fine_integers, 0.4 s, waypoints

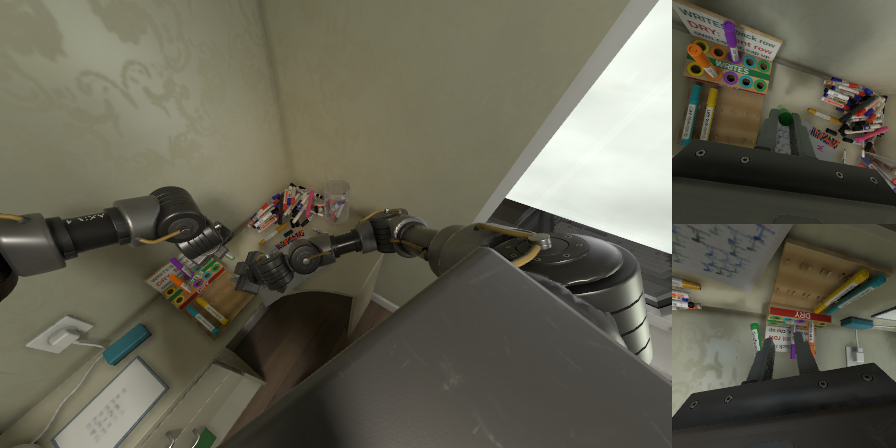R 556 27 134, 64 46 -62, -70 68 -22, 27. L 624 41 202, 53 0 -85, 35 -91 22, 17. Base. Camera 115 -43 758, 54 -36 -76, -56 -83 0
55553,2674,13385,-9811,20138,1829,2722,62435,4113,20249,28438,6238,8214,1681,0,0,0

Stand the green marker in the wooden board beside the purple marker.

53540,7227,11057,-7907,22051,1942,2722,65151,7722,19196,30278,6241,10481,0,4,0,-3
